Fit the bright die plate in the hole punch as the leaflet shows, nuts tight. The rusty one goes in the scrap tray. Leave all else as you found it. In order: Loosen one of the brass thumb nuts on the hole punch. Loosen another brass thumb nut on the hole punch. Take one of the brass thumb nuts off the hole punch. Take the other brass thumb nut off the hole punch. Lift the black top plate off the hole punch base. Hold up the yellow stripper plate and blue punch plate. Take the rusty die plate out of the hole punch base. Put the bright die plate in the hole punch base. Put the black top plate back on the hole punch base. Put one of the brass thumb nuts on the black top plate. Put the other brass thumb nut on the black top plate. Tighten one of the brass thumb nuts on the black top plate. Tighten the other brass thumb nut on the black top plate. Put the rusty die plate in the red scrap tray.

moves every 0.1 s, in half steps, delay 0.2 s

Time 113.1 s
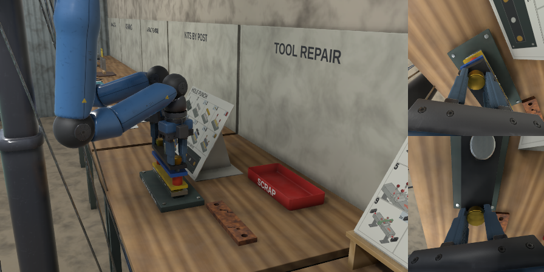C518 R484612534500600500587500549030e426569481 L467612578500600500590500457030e391571595

R499500498500608500500 L499500498500608500500
R499500498500600500500 L500500500500602500500
R499500498500562500500 L500500500500562500500
R499500498500522500500 L500500500500520500500
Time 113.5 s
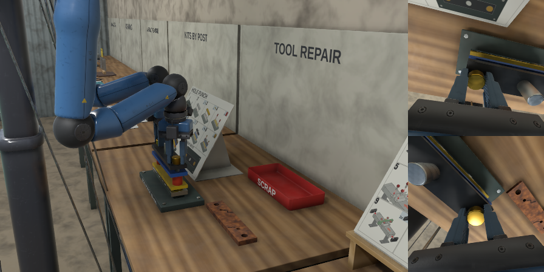C518 R484612534500600500595500468030e426569481 L467612578500600500529500404030e391571595

hold
hold
R499500498500498500510 L500500500500500500510
hold
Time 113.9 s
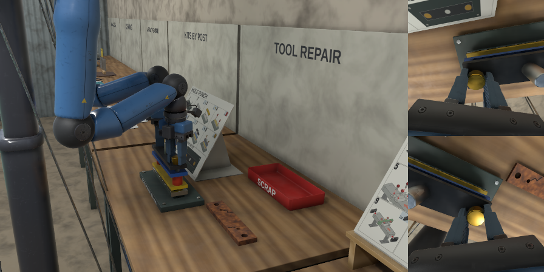C518 R484612534500600500582500443030e426569481 L467612578500600500502500400030e391571595

hold
hold
hold
hold
R501500502500492500500 L500500500500492500500
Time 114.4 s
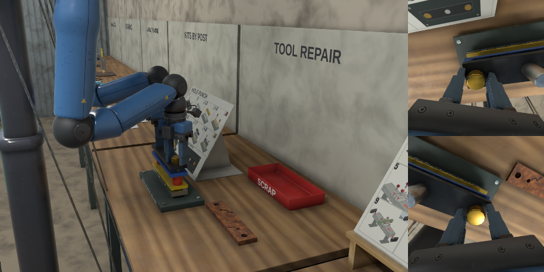C518 R484612534500600500582500443040e426569481 L467612578500600500502500400040e391571595

R501500502500454500500 L500500500500454500500
R500498500500414500500 L499498498500414500500
R499498498500396500500 L499498498500396500500
R500500500500392500500 L500500500500392500500
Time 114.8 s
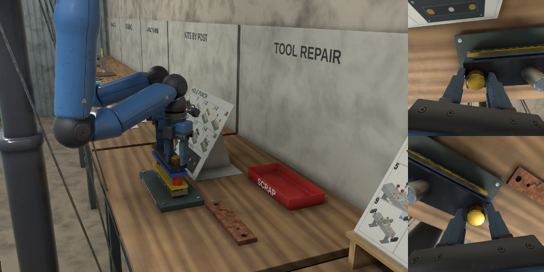C518 R484612534500600500590500457040e426569481 L467612578500600500517500402040e391571595

R500500500500390500500 L500500500500392500500
R500500500500390500500 L500500500500392500500
R500500500500392500500 L500500500500390500500
R500500500500392500500 L500500500500390500500
